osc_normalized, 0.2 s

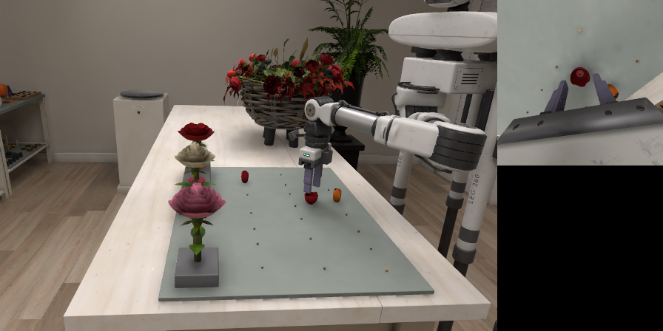R 546 -18 967, 0 0 -100, -79 -62 0, 48. Base. Camera 1036 895 1381, -29 -90 -33, -96 29 4

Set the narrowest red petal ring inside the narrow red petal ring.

[0.004, 0.002, -0.039, 0.000, 0.000, 0.000, 0.12, 0.000, 0.000, 0.000]
